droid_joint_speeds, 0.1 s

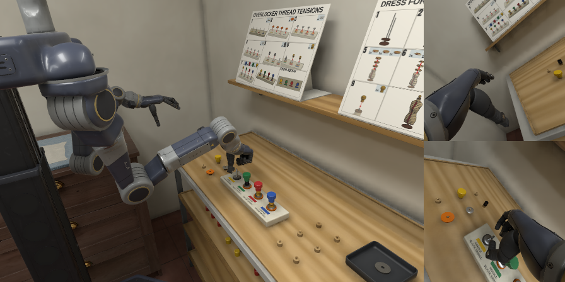R joints -50 27 50 88 2 -75 -31, 521 -37 71, -2 8 -100, 87 50 2, 17, tips 17 24 106, 17 69 108, 6 43 74, -10 40 66, -21 39 59. L joints 22 -7 30 127 52 -72 -43, 399 351 201, 50 0 -87, -87 0 -50, 96, tips 15 12 123, 21 -106 124, 4 -106 125, -13 -107 122, -28 -104 102. Torso joints 588. Base. Camera 93 -819 589, 36 84 -41, 90 -43 -8

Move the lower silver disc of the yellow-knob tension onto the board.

[-0.01, -0.13, 0.02, -0.20, 0.10, 0.29, -0.03, 0.82, 0.000, 0.000, 0.000, 0.000, 0.000, 0.000, 0.000, 0.000, 0.000, 0.000, 0.000, 0.000, 0.000, 0.000, 0.000, 0.00, 0.00, 0.00, 0.00, 0.00, 0.00, 0.00, 0.00, 0.000, 0.000, 0.000, 0.000, 0.000, 0.000, 0.000, 0.000, 0.000, 0.000, 0.000, 0.000, 0.000, 0.000, 0.000, 0.000, 0.000, 0.000, 0.00]
